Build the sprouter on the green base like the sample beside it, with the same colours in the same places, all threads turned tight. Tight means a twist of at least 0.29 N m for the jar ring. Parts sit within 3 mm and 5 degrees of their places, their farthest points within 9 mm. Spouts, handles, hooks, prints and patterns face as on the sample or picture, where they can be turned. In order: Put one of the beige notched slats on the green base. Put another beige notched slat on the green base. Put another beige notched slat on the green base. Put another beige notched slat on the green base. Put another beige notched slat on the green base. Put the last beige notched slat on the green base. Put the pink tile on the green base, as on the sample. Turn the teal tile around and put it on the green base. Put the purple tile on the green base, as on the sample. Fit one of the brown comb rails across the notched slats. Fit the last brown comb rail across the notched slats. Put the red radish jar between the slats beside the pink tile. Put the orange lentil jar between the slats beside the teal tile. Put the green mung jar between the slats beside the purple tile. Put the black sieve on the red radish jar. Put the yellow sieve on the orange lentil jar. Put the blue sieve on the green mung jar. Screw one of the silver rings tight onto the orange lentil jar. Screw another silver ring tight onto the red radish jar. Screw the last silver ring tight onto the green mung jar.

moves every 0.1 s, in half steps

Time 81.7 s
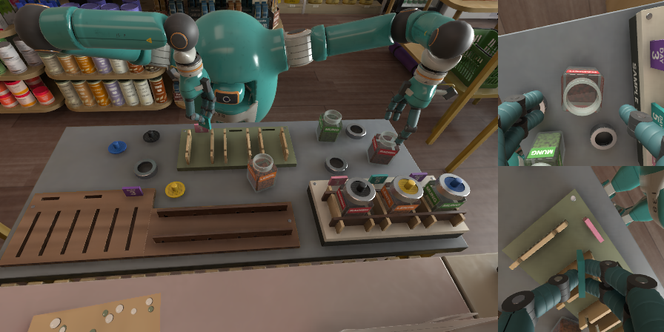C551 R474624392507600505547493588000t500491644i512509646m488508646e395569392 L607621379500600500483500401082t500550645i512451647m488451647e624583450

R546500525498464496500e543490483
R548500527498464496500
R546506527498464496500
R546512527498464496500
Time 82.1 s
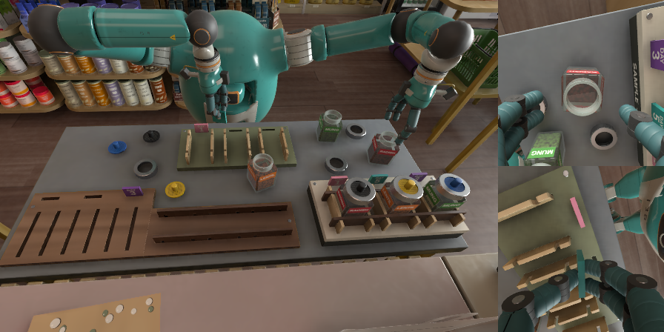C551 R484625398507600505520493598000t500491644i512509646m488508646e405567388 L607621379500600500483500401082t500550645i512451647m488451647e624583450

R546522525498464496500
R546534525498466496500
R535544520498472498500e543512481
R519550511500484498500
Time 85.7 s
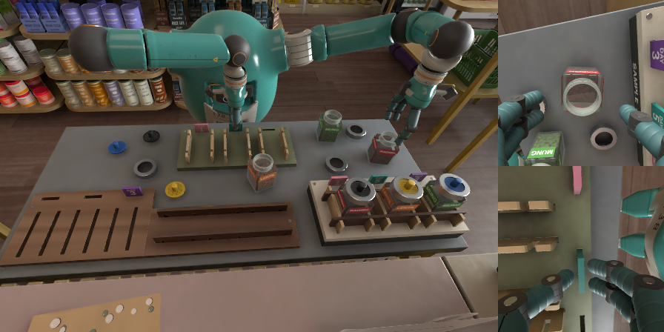C551 R495638403498600506491494599015t500484645i512515646m488515646e424572380 L607621379500600500483500401082t500550645i512451647m488451647e624583450

R470452472
R445460445498500500500
R428480430
R421494425498500500500
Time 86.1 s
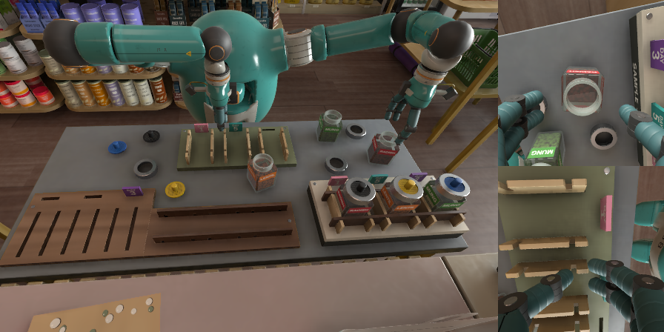C551 R483631391498600505491495599016t500483646i512516647m488515646e411571383 L607621379500600500483500401082t500550645i512451647m488451647e624583450

R421500425e421518521
R421500427496502500500
R421500427
R421500425496500500500
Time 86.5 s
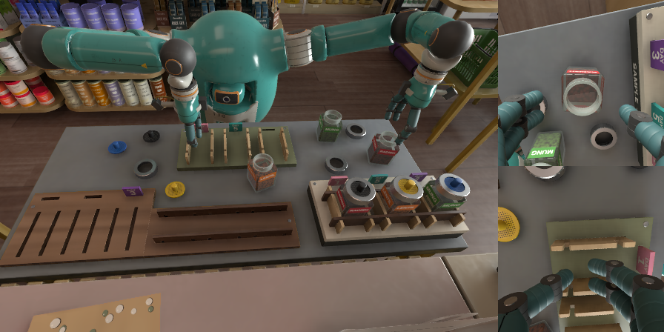C551 R466631375499600504492496600016t500483646i512516647m488515646e395576388 L607621379500600500483500401082t500550645i512451647m488451647e624583450

R423502425
R423502427e459512523
R421500427496500502500
R421500427
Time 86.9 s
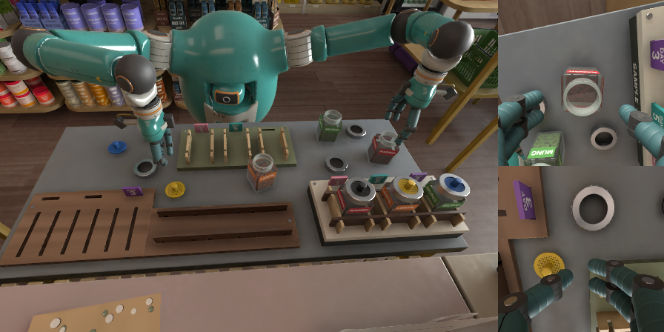C551 R449631358499600503492497600016t500483646i512516647m488515646e385580392 L607621379500600500483500401082t500550645i512451647m488451647e624583450

R421502427496502500500
R423508429
R436524440
R453540455496500502500e490514503
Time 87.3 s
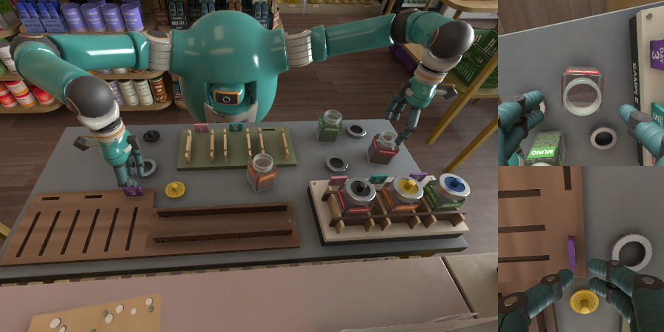C551 R434634344499600502493498600016t500483646i512516647m488515646e381584394 L607621379500600500483500401082t500550645i512451647m488451647e624583450

R477544477e492510502
R494538494
R500522500500500500500
hold
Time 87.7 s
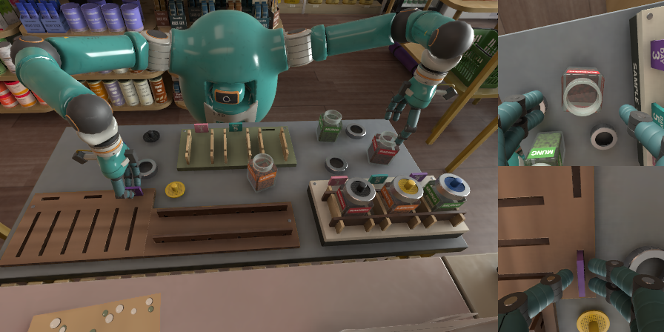C551 R432641342499600501493499600016t500483646i512516647m488515646e380586394 L607621379500600500483500401082t500550645i512451647m488451647e624583450

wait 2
Rt500506500i500494500m500495500
hold
Rt500506500i500494500
Rt500506500i500494500m500495500
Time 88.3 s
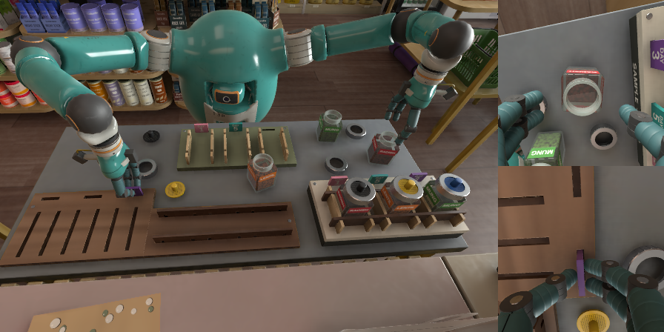C551 R433641342499600501493499600006t500488646i512511647m488511647e380586394 L607621379500600500483500401082t500550645i512451647m488451647e624583450

Rt500506500i500494500m500495500
Rt500502499i500498499m500499500
R500502500t500513493i500490495m500491496
Rt500524485i500481489m500482490
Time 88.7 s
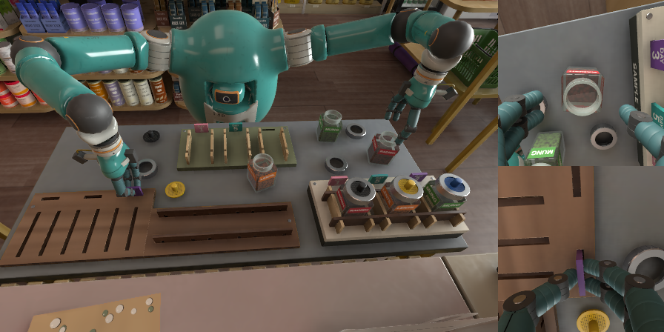C551 R433641342499600501493499600002t500490646i512509647m488510647e380586394 L607621379500600500483500401082t500550645i512451647m488451647e624583450

Rt500531479i500475485m500476486
Rt500530480i500475486m500477487
R500488500t500529481
R502466500
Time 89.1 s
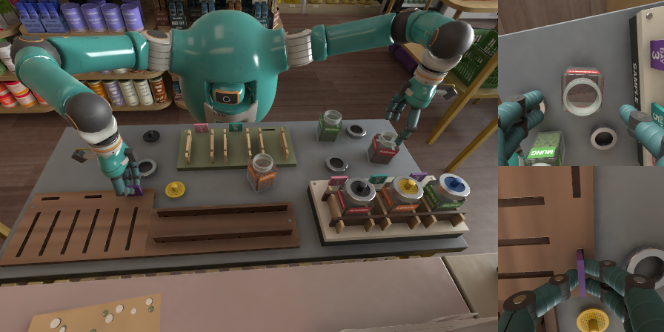C551 R432639342499600501493499600000t500492645i512508646m488509646e380586394 L607621379500600500483500401082t500550645i512451647m488451647e624583450

R517448511
R542442529500500498500
R565452544502500498500
R577468553502500498500e527476488
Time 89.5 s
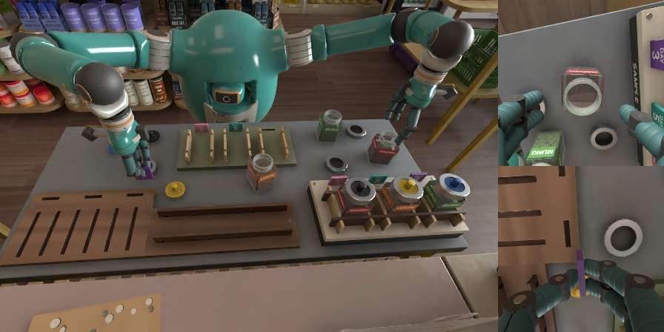C551 R443628349500600501493499600000t500492645i512508646m488509646e383582393 L607621379500600500483500401082t500550645i512451647m488451647e624583450

R584484557502500498500e527478488
R586492559504500496500e531484484
R588494559e537486480
R586494559504500496500e543484479
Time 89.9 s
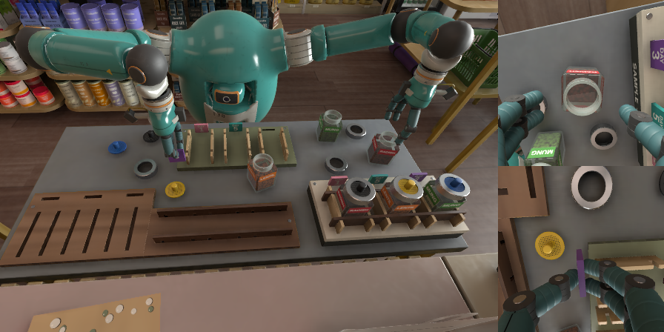C551 R461626363501600502493498600000t500492645i512508646m488509646e390578390 L607621379500600500483500401082t500550645i512451647m488451647e624583450

R588492559
R586496561502500498500
R586492561502500496500
R586494559504500496500e561480482
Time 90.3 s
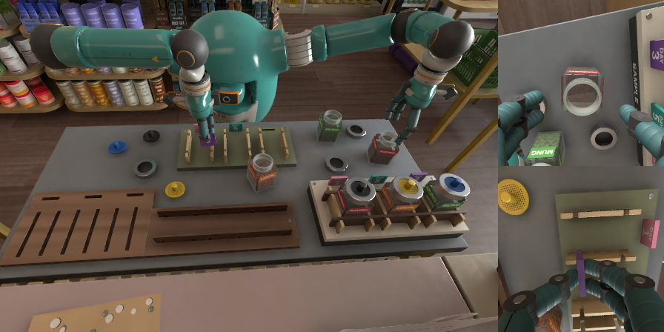C551 R480625376503600503493497600000t500492645i512508646m488509646e402574385 L607621379500600500483500401082t500550645i512451647m488451647e624583450

R586494559e567476486
R586494559502500496500e571480488
R586496561504500496500e573484489
R586492561e578480495
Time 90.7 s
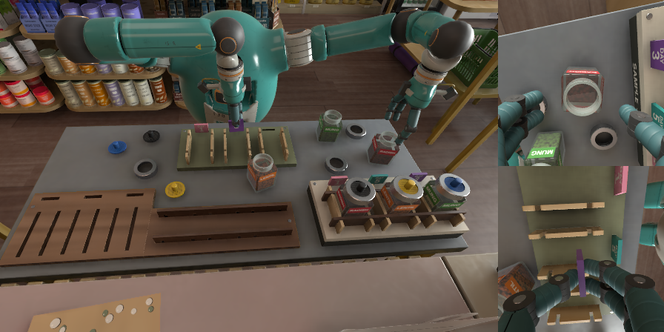C551 R498624389505600505493496600000t500492645i512508646m488509646e418569383 L607621379500600500483500401082t500550645i512451647m488451647e624583450

R584498559502500496500e580486497
R584506559502500496500e580488501
R580520555502500496500e578496501
R571542550e574508499
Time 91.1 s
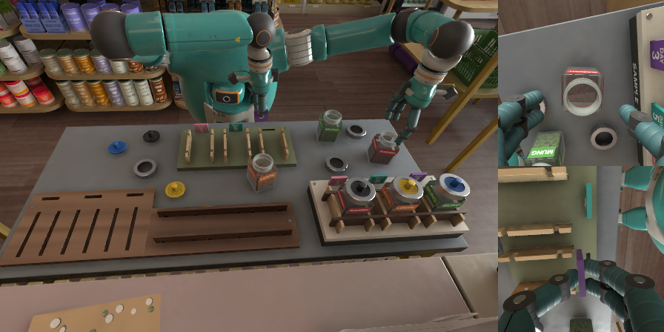C551 R516627402507600506493495600000t500492645i512508646m488509646e436567383 L607621379500600500483500401082t500550645i512451647m488451647e624583450

R552556537502500498500e556516497
R525554518
R506538506
R500518500
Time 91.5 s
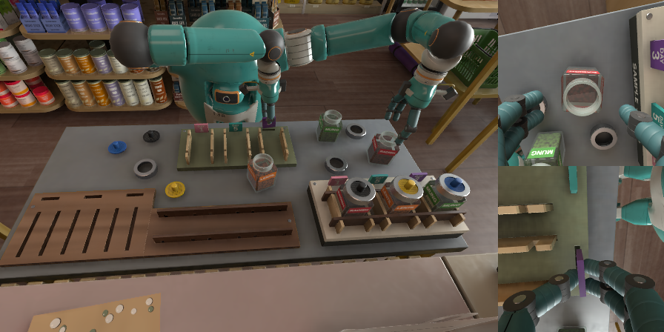C551 R521637406508600506493494600000t500492645i512508646m488509646e445571382 L607621379500600500483500401082t500550645i512451647m488451647e624583450

hold
hold
hold
R500502498500502500500
R500506498500504500500
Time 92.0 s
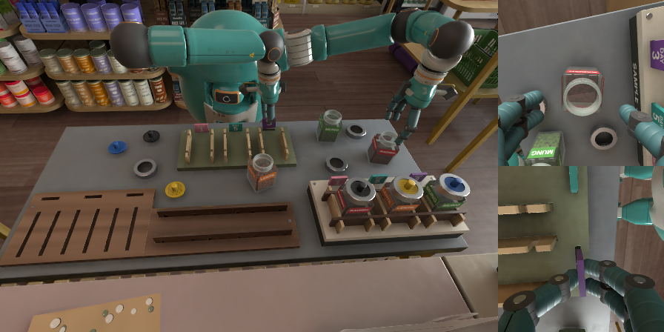C551 R521637405508600506493494600000t500492645i512508646m488509646e445571381 L607621379500600500483500401082t500550645i512451647m488451647e624583450

R500508500
R500510500
R498508500
R498504500498500502500t500528482i500475486m500476487
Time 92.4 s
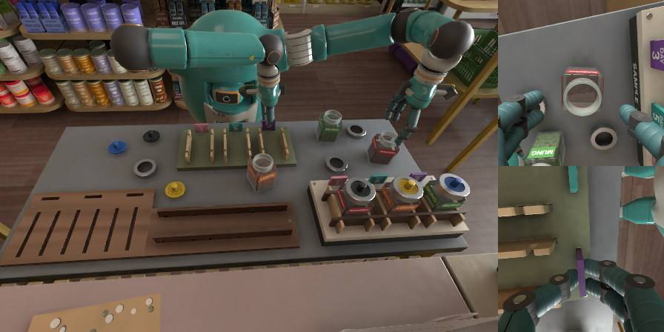C551 R521639405508600506494494600000t500492645i512508646m488509646e445572381 L607621379500600500483500401082t500550645i512451647m488451647e624583450

R500504500498500508500
R504506502499500512500
R506510500499500512500
R506510500501500510500
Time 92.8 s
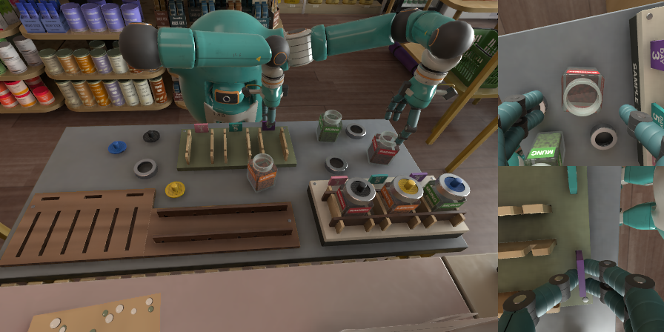C551 R521640405501600505495495600000t500492645i512508646m488509646e449572382 L607621379500600500483500401082t500550645i512451647m488451647e624583450

R504506500500500506500
hold
hold
Rt500522488i500480490m500482491
Rt500508496i500493497m500493497
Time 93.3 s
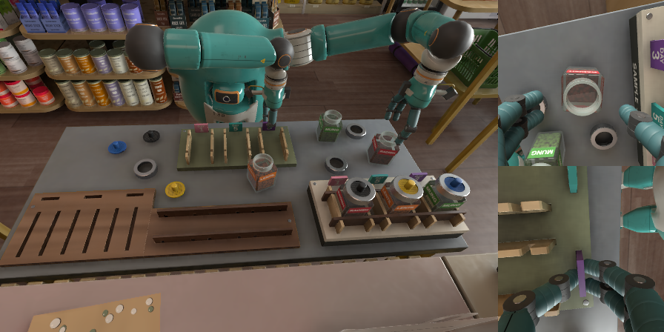C551 R522641405498600505495495600000t500492645i512508646m488509646e451572382 L607621379500600500483500401082t500550645i512451647m488451647e624583450

Rt500499500i500501500m500501500
Rt500498500i500502500m500502500
Rt500497500i500503500m500503500
Rt500496500i500504500m500504500
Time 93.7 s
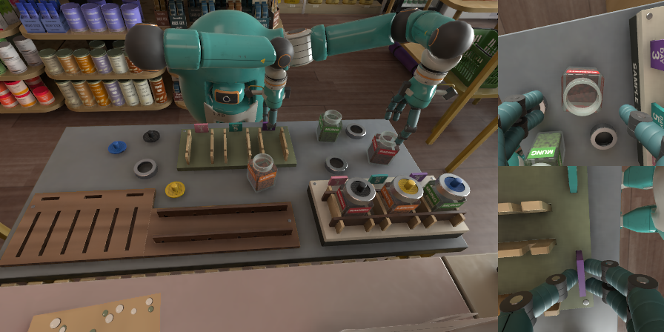C551 R522641405498600505495495600006t500488645i512511647m488512646e451572382 L607621379500600500483500401082t500550645i512451647m488451647e624583450

Rt500495500i500505500m500505500
Rm500503500
hold
hold
R500496500
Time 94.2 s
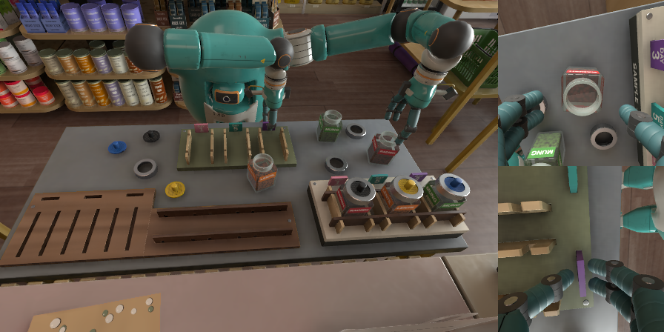C551 R522641405498600505495495600015t500484645i512516647m488515646e451572382 L607621379500600500483500401082t500550645i512451647m488451647e624583450

R500474498
R498452492e491476511
R484444463e474478506
R470448430e456492495
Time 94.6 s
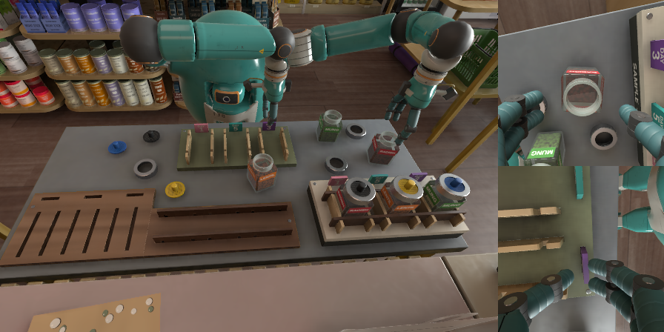C551 R520633402498600505495495600015t500484645i512516647m488515646e448569384 L607621379500600500483500401082t500550645i512451647m488451647e624583450

R460462408502500500500e451504489
R458476400e455512487
R456482399502498502500e461514488
R458480400e467512492
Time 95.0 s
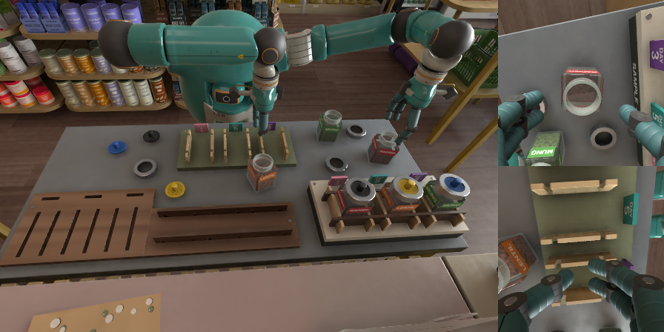C551 R512625381498600507494493600015t500484645i512516647m488515646e438570381 L607621379500600500483500401082t500550645i512451647m488451647e624583450

R456484401e475514491
R458480400e480510495
R456484401500500500500e492512493
R456492401e498516492
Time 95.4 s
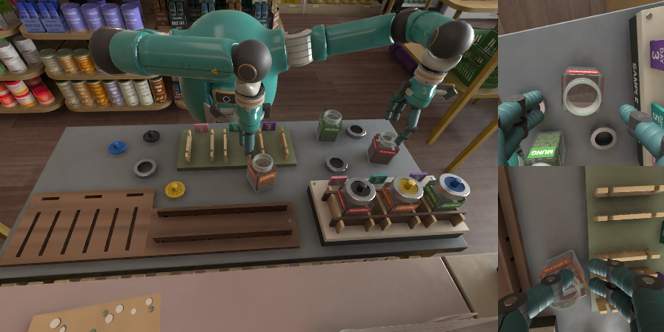C551 R503622359498600508494492599015t500484645i512516647m488515646e434573379 L607621379500600500483500401082t500550645i512451647m488451647e624583450

R458500400500498500500e507518492
R458512402e511522491
R460534408
R465550420
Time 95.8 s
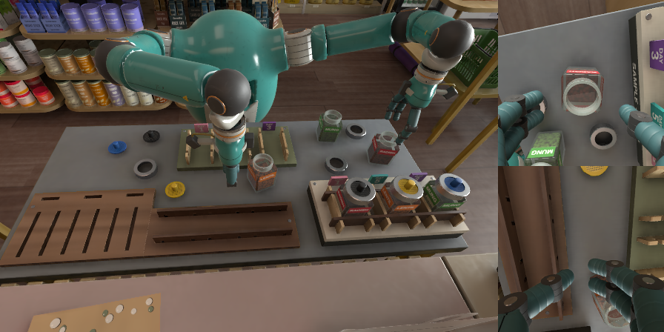C551 R494623338499600509493491599015t500484645i512516647m488515646e436578377 L607621379500600500483500401082t500551645i512451647m488451647e624582450

R477576445500500502500
R488574471
R497564488
R500546498
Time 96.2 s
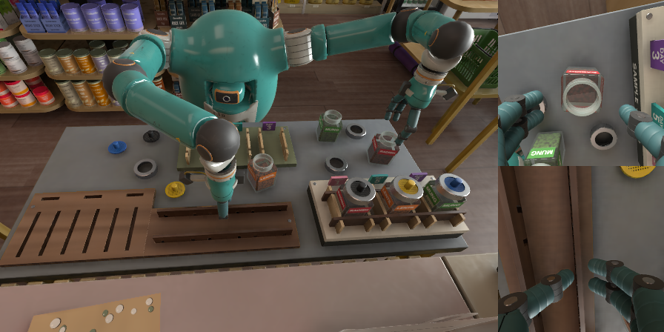C551 R491639330498599510493490599015t500484645i512516647m488515646e437588374 L607621379500600500483500401082t500551645i512451647m488451647e624583450

R500524502
hold
hold
hold
Rt500504500i500494500m500496500
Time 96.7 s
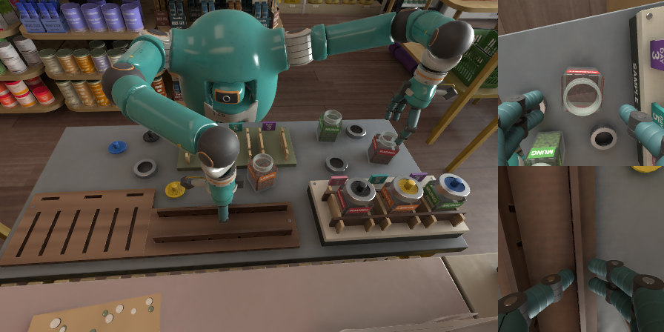C551 R491642330498600509493491599015t500484645i512516647m488515646e436589374 L607621379500600500483500401082t500551645i512451647m488451647e624583450

hold
Rt500504500m500496500
Rt500504500i500494499m500495500
Rt500504500i500494500
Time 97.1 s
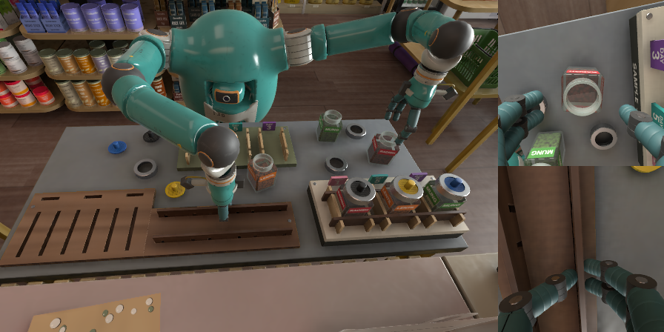C551 R491642330498600509493491599005t500488645i512510647m488510647e436589374 L607621379500600500483500401082t500551645i512451647m488451647e624583450

Rt500499500i500499500m500495500
Rt500501500i500499500m500499500
Rt500513494i500490495m500492496
Rt500525487i500482491m500484492
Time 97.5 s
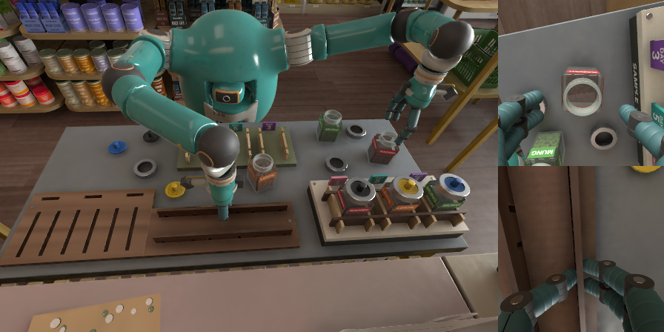C551 R491642330498600509493491599002t500489645i512508647m488508646e436589374 L607621379500600500483500401082t500551645i512451647m488451647e624583450

Rt500531480i500475486m500477487
R500488500e504488502
R500464500i500475486m500477487e508476505
R502436506t500528482e507466512
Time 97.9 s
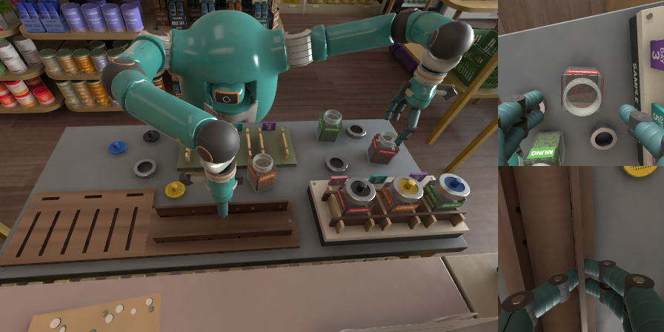C551 R491637330498600509493490599000t500491644i512508646m488508646e437587374 L607621379500600500483500401082t500551645i512451647m488451647e624583450

R505412518e511454513
R506408538502500500500
R510418562
R513440583504500500500
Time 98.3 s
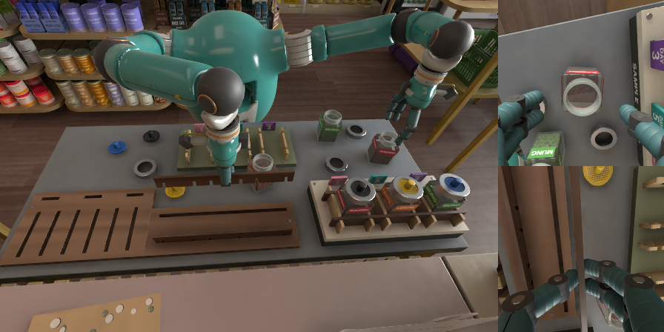C551 R493619340498599510493490599000t500491644i512508646m488508646e436577378 L607621379500600500483500401082t500551645i512451647m488451647e624583450

R516464597e467468512
R518486603504500500500e465474512
R519502607504500502500e473482510
R518522601504500502500e476494505
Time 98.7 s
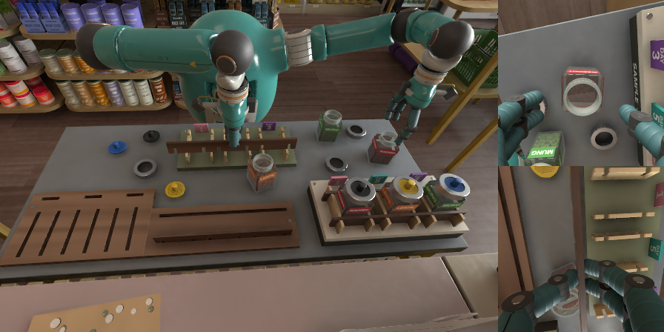C551 R496617363497599511493488599000t500491644i512508646m488508646e428571380 L607621379500600500483500401082t500550645i512451647m488451647e624583450

R516544589504500500500e484504499
R512556567e488512495
R506558534504500500500e495520490
R503542510
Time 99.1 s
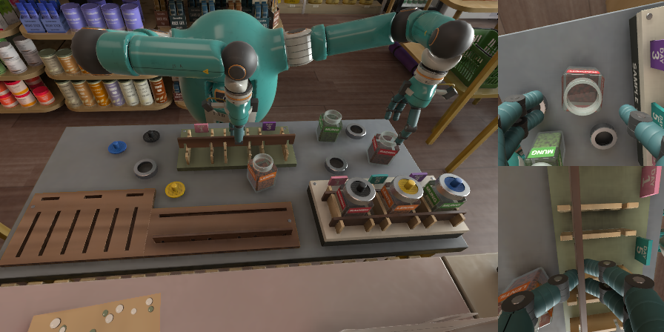C551 R498628375497599513493487599000t500491644i512508646m488508646e426573379 L607621379500600500483500401082t500551645i512451647m488451647e624583450

R500522502
hold
hold
hold
R500502498498500500500
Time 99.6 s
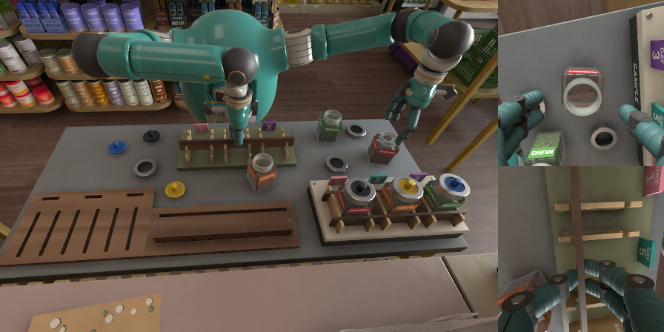C551 R498630375497599513493486599000t500491644i512508646m488508646e425575379 L607621379500600500483500401082t500551645i512451647m488451647e624583450

R500506498496502500500
R500510500
R500512500
R500516500
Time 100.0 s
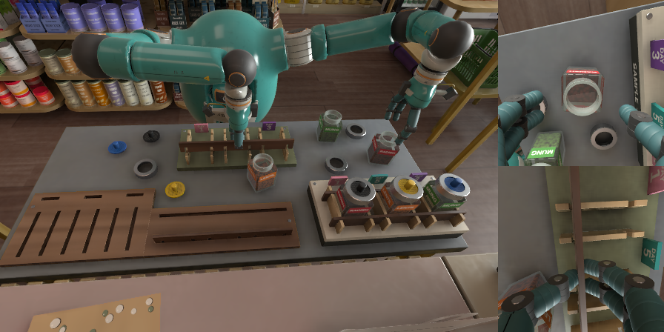C551 R498632375497599512494488599000t500491644i512508646m488508646e425575379 L607621379500600500483500401082t500551645i512451647m488451647e624583450

R500516500
R500514500
R500514500
R500516500
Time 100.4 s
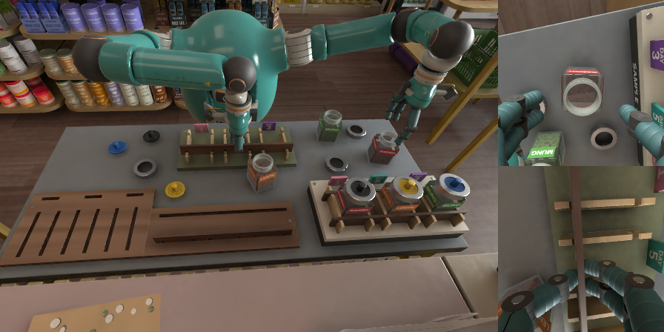C551 R498635375497599512494488599000t500491644i512508646m488508646e425577378 L607621379500600500483500401082t500551645i512451647m488451647e624583450

R498518500
R498518500
R498516500
R498516500t500527483i500475486m500476487
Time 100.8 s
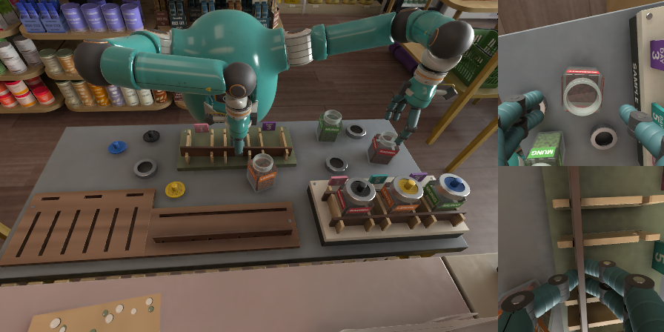C551 R498638375497599512494488599000t500491644i512508646m488508646e425579377 L607621379500600500483500401082t500551645i512451647m488451647e624583450

R498520500
hold
hold
hold
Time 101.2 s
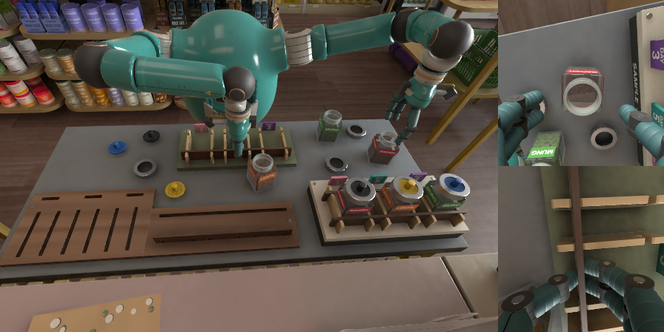C551 R497640375497599512494488599000t500491644i512508646m488508646e425580377 L607621379500600500483500401082t500551645i512451647m488451647e624583450

hold
hold
hold
hold
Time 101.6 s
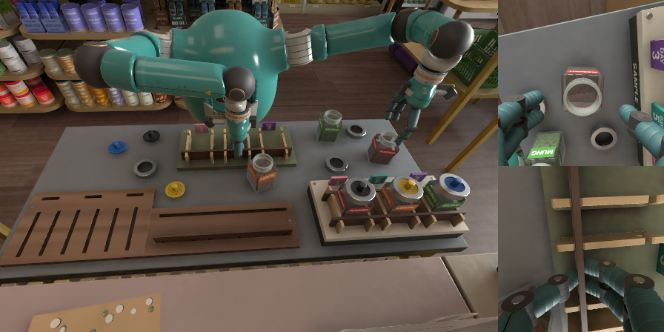C551 R497640375497599512494488599000t500491644i512508646m488508646e425580377 L607621379500600500483500401082t500551645i512451647m488451647e624583450

Rt500526485i500476487m500477488
Rt500513494i500488495m500489495
Rt500499500i500500501m500500501
Rt500498500i500501500m500502500
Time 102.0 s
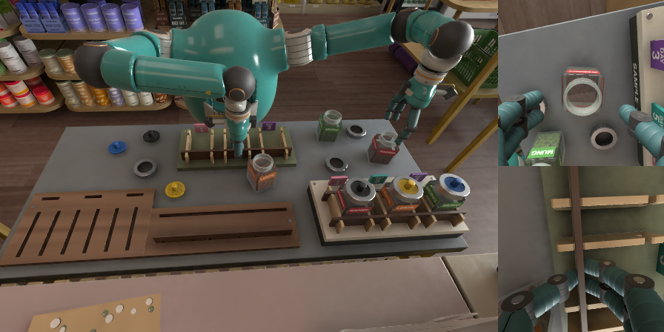C551 R497640375497599512494488599002t500490645i512508647m488509646e425580377 L607621379500600500483500401082t500551645i512451647m488451647e624583450

Rt500498500i500503500m500503500
Rt500497499i500504499m500503499
Rt500496500i500506499m500505500
Rt500495500
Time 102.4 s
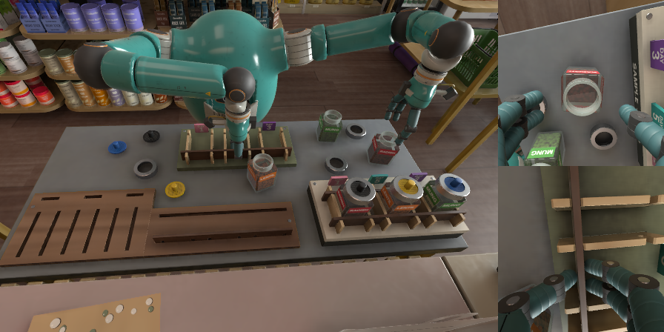C551 R497640375497599512494488599009t500486644i512512646m488512646e425580377 L607621379500600500483500401082t500551645i512451647m488451647e624583450

Rt500497501
R502486500e500490502
R500462498i500501501m500501500e502480508
R496452474498500500500e501476510
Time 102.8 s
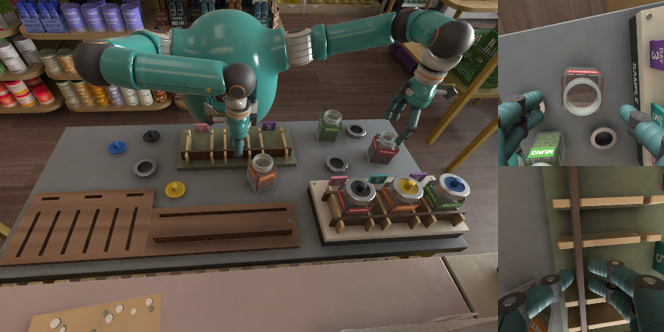C551 R498637375497599512494488599015t500483645i512516646m488515647e425578378 L607621379500600500483500401082t500551645i512451647m488451647e624582450

R492458438494500498500e506484506
R491474412492500498500
R490490400490500499500
R488504399490498501500
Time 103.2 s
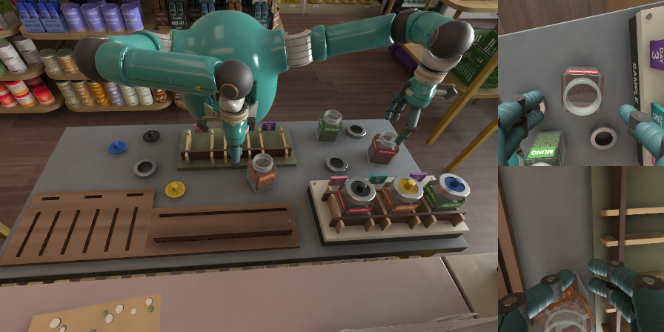C551 R496630358498600507494493600016t500483645i512516647m488516646e426577378 L607621379500600500483500401082t500551645i512451647m488451647e624583450

R488506397488498501500e520512495
R488504397488500501500e528510494
R490504398488500499500e536514494
R490510398488500499500e540518494
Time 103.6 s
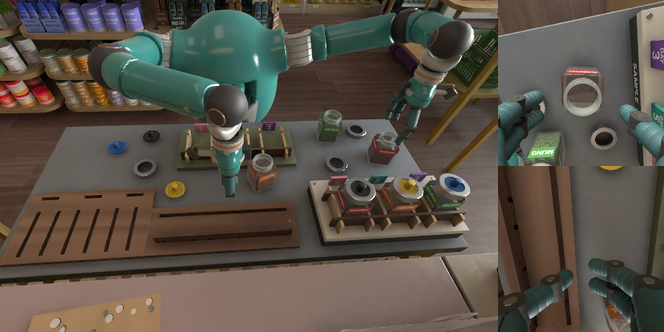C551 R494631335499600500493500600016t500483645i512516647m488516646e433581376 L607621379500600500483500401082t500551645i512451647m488451647e624583450

R490508398488500499500
R491522412490500501500
R492538432490500501500
R495546456
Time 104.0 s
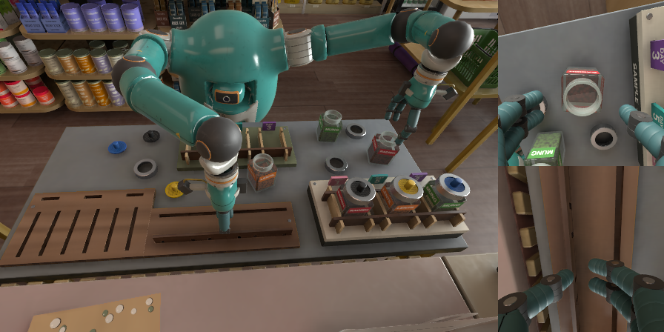C551 R493636316499600493493507600016t500483645i512516647m488516646e443587375 L607621379500600500483500401082t500551645i512451647m488451647e624583450

R499542482
R500528498
R500512500
hold
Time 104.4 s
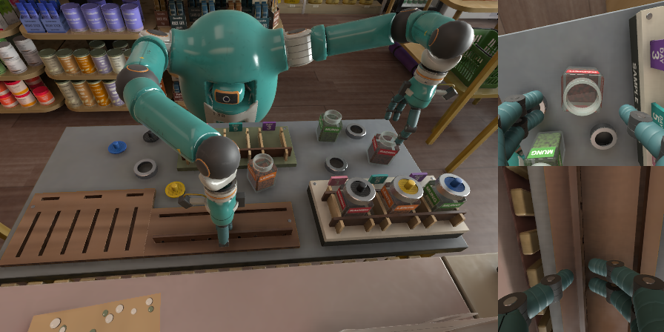C551 R492642314500600492493508599016t500483645i512516647m488516646e443590374 L607621379500600500483500401082t500551645i512451647m488451647e624583450

hold
Ri500498500m500499500
Rt500504500i500494500m500495500
hold
Rt500504500i500494499m500495500
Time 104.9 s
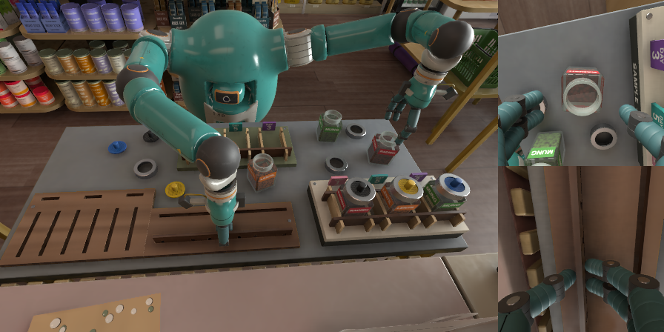C551 R492642314500600492493508599008t500486645i512511647m488512647e443590374 L607621379500600500483500401082t500551645i512451647m488451647e624583450

Rt500504500i500494499m500495500
Rt500504500i500494500m500495500
Rt500499500i500499500m500495500
Rt500507497i500495498m500495498
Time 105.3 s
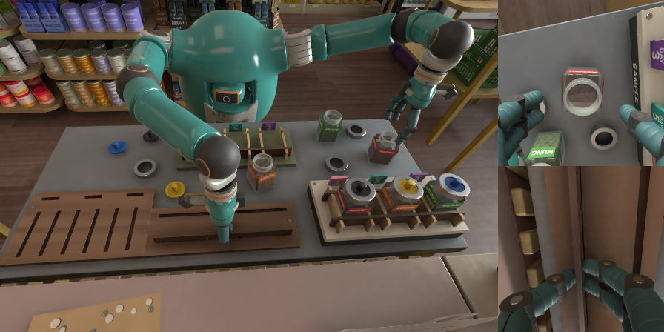C551 R492642314500600492493508599005t500487646i512509647m488508647e443590374 L607621379500600500483500401082t500551645i512451647m488451647e624583450

Rt500519490i500486493m500487493
Rt500530482i500478488m500479488
Rt500530481i500477487m500477487
R500486500t500529482i500476487
